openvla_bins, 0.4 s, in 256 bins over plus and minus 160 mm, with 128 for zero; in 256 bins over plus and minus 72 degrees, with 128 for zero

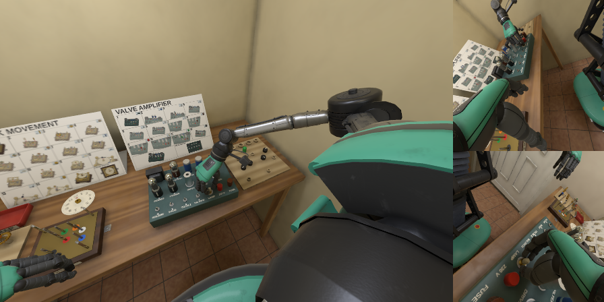R -64 144 588, 0 73 68, -78 42 -46, 16, tips 15 31 124, 23 62 125, 6 62 125, -10 40 66, -22 39 60. L -384 299 299, -1 73 68, -62 53 -58, 96, tips 15 12 123, 21 -106 124, 4 -106 125, -13 -107 122, -28 -104 102. Base. Head -37 42. Camera 589, 1 -73 -68

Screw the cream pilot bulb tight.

128 128 128 129 69 73 42 128 128 128 128 128 128 128 128 128 128 128 128 128 128 128 128 128 128 128 128 128 255 128 128 128 128 128 128 128 128 128 128 128 128 128 128 128 128 128 128 128 128
